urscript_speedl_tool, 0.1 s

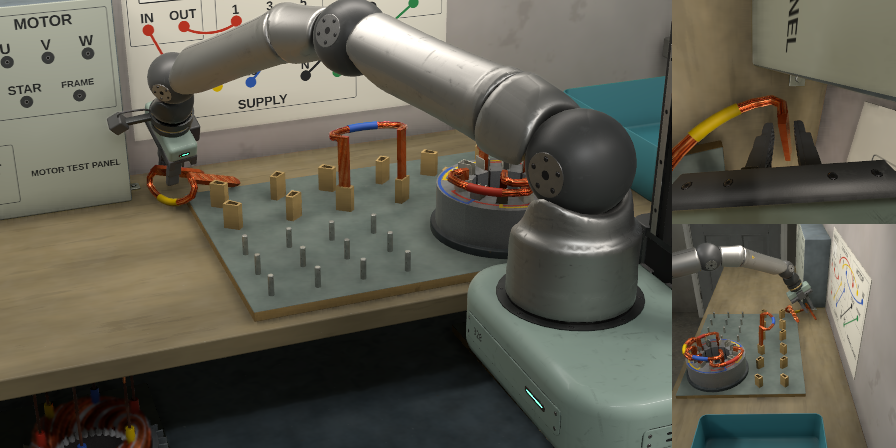R -290 698 1727, -16 87 47, -44 -49 75, 23. Base. Camera 1532, -1 42 91, 100 2 0

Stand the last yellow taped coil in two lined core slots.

speedl(in_tool([0.000, 0.002, -0.003, 0.00, 0.00, 0.00]), a=5)
rq_move(202)
set_base([0.000, 0.000, 0.00])
